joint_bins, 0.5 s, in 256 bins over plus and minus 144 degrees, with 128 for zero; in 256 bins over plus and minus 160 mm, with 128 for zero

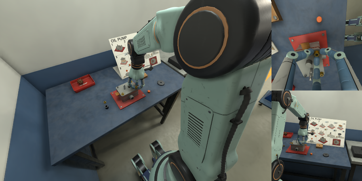R joints 11 5 107 3 57 -151, 408 -73 94, 0 1 -100, -76 66 0, 20, tips 0 -18 146, 16 9 147, -16 9 147. Torso joints 157. Camera 47 168 554, 55 -36 -76, -55 -84 0

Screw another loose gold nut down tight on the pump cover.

128 128 128 128 128 129 19 128 131 129 124 126 129 132 127 128 128
